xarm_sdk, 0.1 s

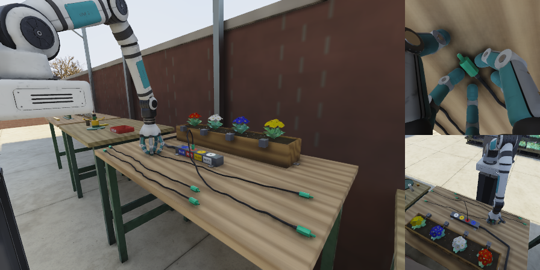R 500 246 817, -1 4 -100, 13 -99 -4, 70, tips 0 -57 147, 18 -6 146, 21 29 147, -21 29 146, -19 -6 146. Base. Camera 27 -643 1119, 68 70 -22, 72 -70 -3
arm.set_servo_cartesian([500.2, 245.9, 816.6, -177.6, 0.1, 7.5])
arm.set_gripper_position(377)
arm.move_thumb(0.0, -56.8, 146.8)
arm.move_index(18.3, -6.1, 146.5)
arm.move_middle(21.3, 29.5, 146.6)
arm.move_ring(-21.2, 29.2, 146.3)
arm.move_little(-18.8, -6.4, 146.4)
base.move(0.0, 0.0, 0.0)

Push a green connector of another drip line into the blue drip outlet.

arm.set_servo_cartesian([500.1, 244.5, 814.4, -177.7, 0.1, 7.5])
arm.set_gripper_position(378)
arm.move_thumb(0.0, -57.0, 146.8)
arm.move_index(15.3, -5.1, 146.5)
arm.move_middle(21.1, 29.3, 146.5)
arm.move_ring(-21.2, 29.3, 146.3)
arm.move_little(-15.8, -5.4, 146.4)
